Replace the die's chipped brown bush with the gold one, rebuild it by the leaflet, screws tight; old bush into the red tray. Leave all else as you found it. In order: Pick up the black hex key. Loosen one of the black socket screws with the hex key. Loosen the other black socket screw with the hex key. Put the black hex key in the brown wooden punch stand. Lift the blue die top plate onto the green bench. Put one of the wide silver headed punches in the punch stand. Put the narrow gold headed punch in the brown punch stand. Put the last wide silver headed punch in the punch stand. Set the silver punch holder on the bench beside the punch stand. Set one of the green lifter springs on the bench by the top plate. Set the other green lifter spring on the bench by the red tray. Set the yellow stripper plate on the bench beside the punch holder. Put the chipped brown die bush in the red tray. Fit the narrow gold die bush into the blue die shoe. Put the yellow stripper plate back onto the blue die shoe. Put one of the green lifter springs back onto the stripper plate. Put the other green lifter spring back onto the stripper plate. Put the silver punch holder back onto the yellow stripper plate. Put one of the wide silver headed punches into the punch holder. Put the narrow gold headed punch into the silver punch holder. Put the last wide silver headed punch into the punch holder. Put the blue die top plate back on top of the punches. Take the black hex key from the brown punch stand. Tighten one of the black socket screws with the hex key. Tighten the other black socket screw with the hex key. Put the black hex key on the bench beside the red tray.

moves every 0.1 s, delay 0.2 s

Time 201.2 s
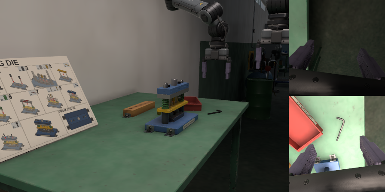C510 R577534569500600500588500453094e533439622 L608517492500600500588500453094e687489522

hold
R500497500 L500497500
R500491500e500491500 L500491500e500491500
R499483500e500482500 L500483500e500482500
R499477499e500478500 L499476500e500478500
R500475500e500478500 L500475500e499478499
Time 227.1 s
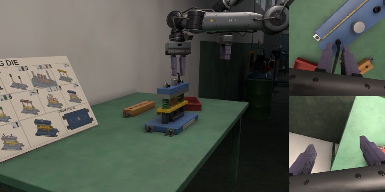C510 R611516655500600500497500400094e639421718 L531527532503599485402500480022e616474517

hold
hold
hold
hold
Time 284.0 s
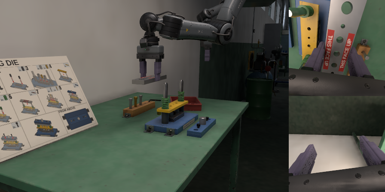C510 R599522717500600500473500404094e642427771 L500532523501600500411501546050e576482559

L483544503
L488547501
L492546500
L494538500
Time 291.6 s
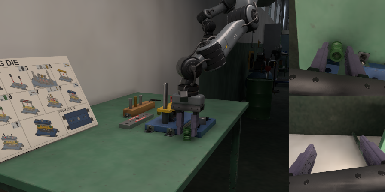C510 R599522717500600500473500404094e642427771 L531569472500600500411500546043e589473523

hold
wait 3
Le499494491
Le498488485
Le496487485
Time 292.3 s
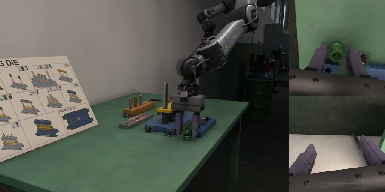C510 R599522717500600500473500404094e642427771 L531569471500600500411500546043e589473523

Le495487487
Le494487488
Le493487490
Le492488491
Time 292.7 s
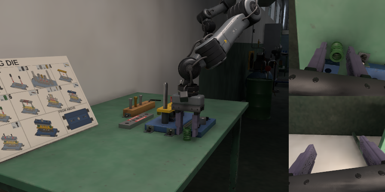C510 R599522717500600500473500404094e642427771 L531569472500600500411500546043e587468517

Le491488492
Le491489494
Le491489495
Le491490496
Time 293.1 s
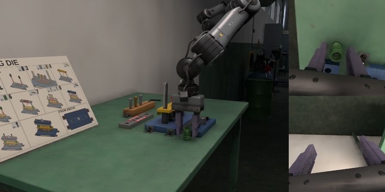C510 R599522717500600500473500404094e642427771 L531569472500600500411500546043e584463513

Le491492497
Le492492498
Le492493498
Le493493498
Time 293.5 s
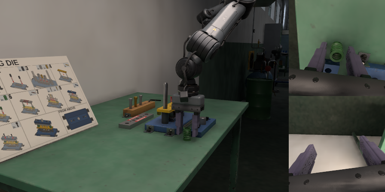C510 R599522717500600500473500404094e642427771 L531569471500600500411500546043e580459511

hold
Le495495499
hold
Le496494498
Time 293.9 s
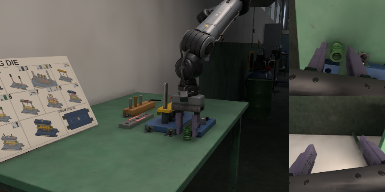C510 R599522717500600500473500404094e642427771 L531569471500600500411500546043e577456511

hold
Le498494497
hold
L500497499e502489493
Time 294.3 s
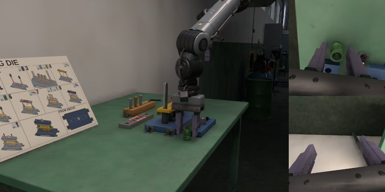C510 R599522717500600500473500404094e642427771 L531569471500600500411500546043e575454510

L500485500
L501471500
L501459500
L500453504
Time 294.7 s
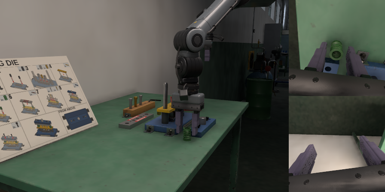C510 R599522717500600500473500404094e642427771 L531566472500600500411500546043e577449505

L499452510
L500455516
L500459523
L500463530
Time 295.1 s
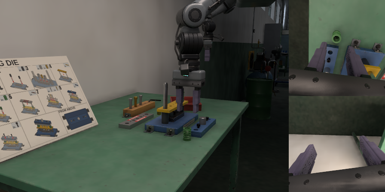C510 R599522717500600500473500404094e642427771 L531547473500600499411500546043e586430493

L501469537
L502474542
L503479546
L502484548
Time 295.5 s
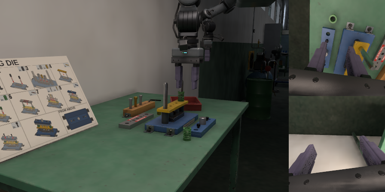C510 R599522717500600500473500404094e642427771 L532531486500600499411500546043e581405491

L502489549
L501492550
L502496551
L502499551
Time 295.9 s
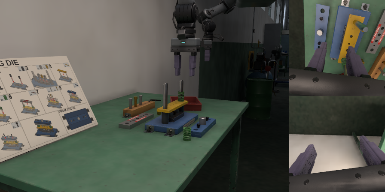C510 R599522717500600500473500404094e642427771 L533523507500600499411500546043e579397492

L502506547
L502514539e512568505
L501526524e506554510
L499535509
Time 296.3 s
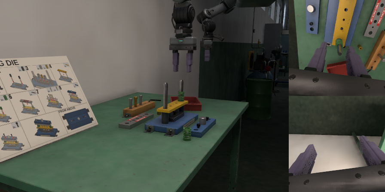C510 R599522717500600500473500404094e642427771 L533523529500600500411500546043e584417490

L501541502
L500540500
L500535500
L500527499
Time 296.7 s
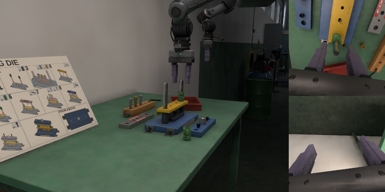C510 R599522717500600500473500404094e642427771 L534537535500600500411500546043e586437495

L500515499
hold
hold
L500500500500500500460
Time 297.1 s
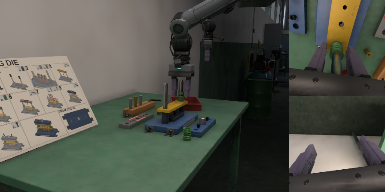C510 R599522717500600500473500404094e642427771 L534549535500600500411500546043e587445498

L500500500500500500460
L500500500500500500460
hold
hold
L500500500500500500470
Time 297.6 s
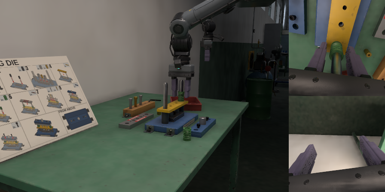C510 R599522717500600500473500404094e642427771 L534549535500600500411500546038e587445498

hold
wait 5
L500486500
L500471500
L500461500
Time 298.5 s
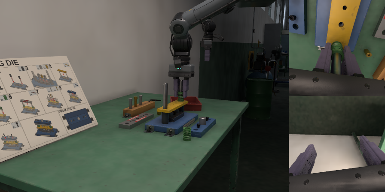C510 R599522717500600500473500404094e642427771 L534549535500600500411500546026e588445498

L500457500
L500458500
L499464502
L496478511
